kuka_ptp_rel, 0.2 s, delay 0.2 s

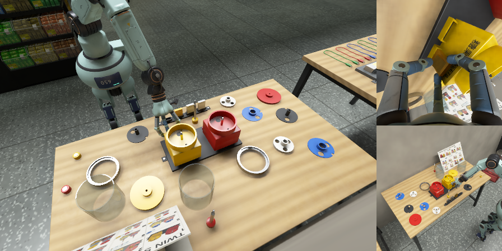R joints -22 47 98 -90 13 107, 589 202 73, 51 1 -86, 86 0 51, 36, tips 0 -23 144, 26 11 145, -26 10 145. Torso joints 291. Base. Camera 1110 97 718, -61 23 -76, 39 92 -3

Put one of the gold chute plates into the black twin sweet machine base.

PTP_REL {A1 0.01, A2 0.44, A3 -0.23, A4 -0.93, A5 0.01, A6 0.95}
GRIP(21.7)
